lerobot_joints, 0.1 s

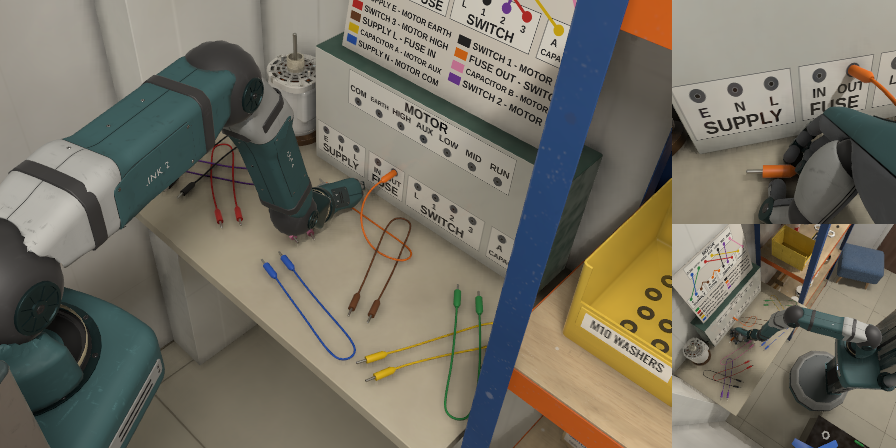R joints 12 82 79 -39 61, 738 -110 799, 62 41 -67, 55 -84 0, 13, tips 17 27 107, 17 67 108, 6 43 74. Torso joints 760. Base. Camera -258 -393 1717, 69 19 -70, 27 -96 1
{"j1.pos": 12.3, "j2.pos": 82.4, "j3.pos": 78.9, "j4.pos": -39.1, "j5.pos": 61.5, "grip.pos": 13, "thumb_x.pos": 17.4, "thumb_y.pos": 27.3, "thumb_z.pos": 106.6, "index_x.pos": 17.3, "index_y.pos": 66.7, "index_z.pos": 107.7, "middle_x.pos": 6.0, "middle_y.pos": 43.4, "middle_z.pos": 74.2, "t1.pos": 759.5, "forward.pos": 0.0, "left.pos": 0.0, "turn_left.pos": 0.0}

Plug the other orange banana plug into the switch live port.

{"j1.pos": 12.3, "j2.pos": 82.7, "j3.pos": 78.6, "j4.pos": -39.0, "j5.pos": 61.6, "grip.pos": 11, "thumb_x.pos": 17.3, "thumb_y.pos": 29.3, "thumb_z.pos": 106.6, "index_x.pos": 17.2, "index_y.pos": 64.7, "index_z.pos": 107.7, "middle_x.pos": 5.7, "middle_y.pos": 43.5, "middle_z.pos": 75.0, "t1.pos": 759.4, "forward.pos": -0.1, "left.pos": 0.0, "turn_left.pos": 0.0}
